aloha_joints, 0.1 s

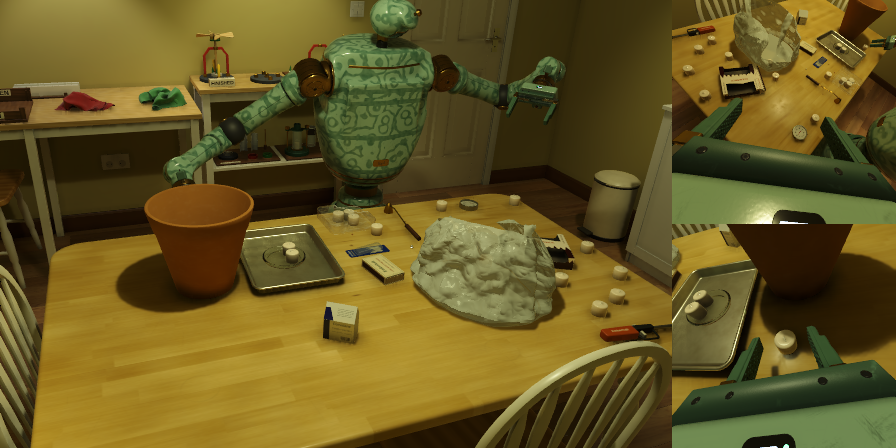R joints -16 50 40 70 -89 62 -88, 399 -668 59, 83 13 -54, 15 -99 0, 62. L joints -12 67 50 118 -93 95 -65, 408 380 320, 46 -67 -58, -82 -58 1, 110. Torso joints 267. Base. Camera 1925 -863 810, -84 33 -43, 35 94 4
[-0.208, 1.161, 0.878, 2.057, -1.615, 1.664, -1.137, 1.00, -0.273, 0.869, 0.691, 1.229, -1.548, 1.076, -1.531, 0.57, 0.267, 0.000, 0.000, 0.000]

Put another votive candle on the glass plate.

[-0.208, 1.161, 0.878, 2.057, -1.615, 1.663, -1.137, 1.00, -0.269, 0.868, 0.686, 1.223, -1.547, 1.075, -1.535, 0.57, 0.267, 0.000, 0.000, 0.000]
